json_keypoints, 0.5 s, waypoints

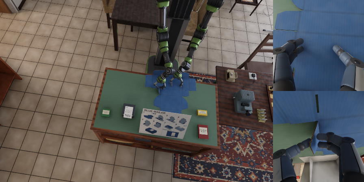R 615 -120 48, 38 4 -92, -2 100 4, 9, tips 0 -22 129, 12 4 131, -12 4 131. L 542 55 22, 58 7 -81, 2 -100 -7, 76, tips 0 47 145, 12 -46 147, -12 -46 146. Base. Camera 1498 -375 1797, -43 1 -90, -9 99 5
{"right": {"points": [569.1, -125.2, 159.3, 614.8, -135.1, 47.8, 614.3, -105.8, 48.9], "thumb": [0.0, -22.1, 129.5], "index": [11.5, 4.1, 130.7], "middle": [-11.5, 4.5, 130.8]}, "left": {"points": [472.7, 46.2, 119.5, 543.5, 6.5, 18.8, 541.2, 102.6, 25.4], "thumb": [0.0, 47.2, 145.1], "index": [11.5, -45.9, 146.7], "middle": [-11.5, -46.5, 146.4]}, "base": [0.0, 0.0, 0.000]}

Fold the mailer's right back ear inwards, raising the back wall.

{"right": {"points": [571.8, -123.8, 156.3, 617.2, -129.1, 44.9, 616.8, -109.0, 45.6], "thumb": [0.0, -12.6, 129.5], "index": [11.5, 3.9, 130.8], "middle": [-11.5, 4.3, 130.9]}, "left": {"points": [471.2, 49.1, 103.8, 539.8, 15.6, 2.7, 539.1, 96.7, 8.0], "thumb": [0.0, 47.4, 145.8], "index": [11.5, -45.9, 147.0], "middle": [-11.5, -37.5, 148.4]}}
